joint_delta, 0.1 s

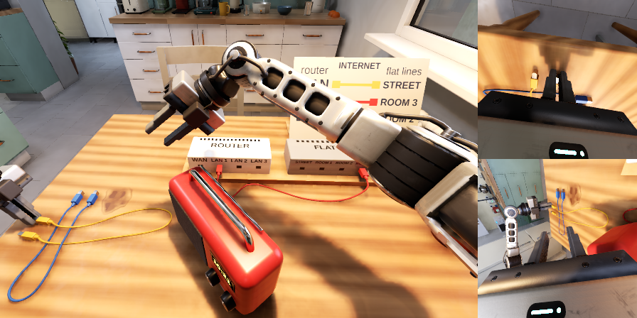R joints 78 -2 -67 59 -75 66 -145, 479 196 973, -16 78 -60, 21 -57 -79, 34. L joints 78 78 -99 69 108 -73 73, 390 530 772, -1 -21 -98, 100 -5 0, 7. Torso joints 342. Base. Camera 124 7 1224, 76 7 -65, 9 -100 0

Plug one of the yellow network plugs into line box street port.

R500500500500500500500500 L503503502505497496504493 B500500500
